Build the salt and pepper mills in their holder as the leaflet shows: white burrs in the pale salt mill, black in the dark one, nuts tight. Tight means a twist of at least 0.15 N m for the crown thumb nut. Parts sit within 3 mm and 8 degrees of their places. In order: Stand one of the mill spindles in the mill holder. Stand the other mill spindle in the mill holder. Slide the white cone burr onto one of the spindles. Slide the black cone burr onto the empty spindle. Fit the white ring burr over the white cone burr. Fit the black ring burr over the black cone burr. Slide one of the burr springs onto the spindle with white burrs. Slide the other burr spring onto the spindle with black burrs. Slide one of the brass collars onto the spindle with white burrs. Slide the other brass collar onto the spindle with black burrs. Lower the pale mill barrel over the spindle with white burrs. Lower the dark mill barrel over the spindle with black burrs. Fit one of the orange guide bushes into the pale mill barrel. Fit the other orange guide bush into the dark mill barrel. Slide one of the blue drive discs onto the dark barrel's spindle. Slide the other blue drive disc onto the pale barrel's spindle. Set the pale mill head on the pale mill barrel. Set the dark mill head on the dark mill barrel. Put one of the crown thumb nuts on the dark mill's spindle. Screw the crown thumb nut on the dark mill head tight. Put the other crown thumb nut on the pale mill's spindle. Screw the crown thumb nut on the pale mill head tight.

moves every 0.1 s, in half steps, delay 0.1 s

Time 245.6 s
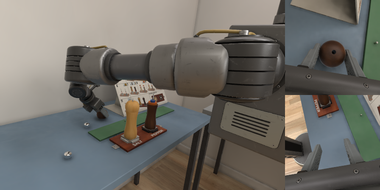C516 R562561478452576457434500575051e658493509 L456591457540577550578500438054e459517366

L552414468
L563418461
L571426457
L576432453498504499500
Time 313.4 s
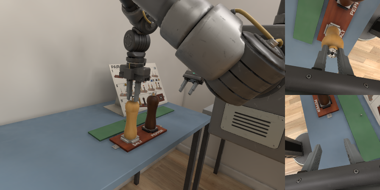C516 R562561478452576457434500575051e658493509 L494555408499600500572500430023e472456358

L500500500501610498500
L500500500500610500500
L500500500500610500500e506490502
L500500500500608500500
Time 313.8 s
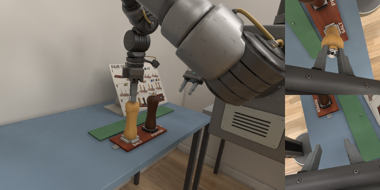C516 R562561478452576457434500575051e658493509 L494555408500600500501500400023e473454358

L500500500500602500500
L500500500500568500500
hold
hold
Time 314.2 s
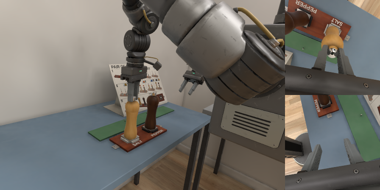C516 R562561478452576457434500575051e657493509 L494555408500600500446500416023e473453358

hold
L501500498500496500514
L501500498500490500511
L500500500500478500500e503496499
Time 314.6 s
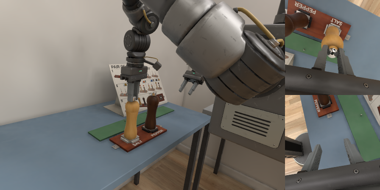C516 R562561478452576457434500575051e657493509 L494555408500600500448500415034e473454358

L500500500500464500500
L500498500500434500500
L500500500500406500500
L498500499500392500500e494508498
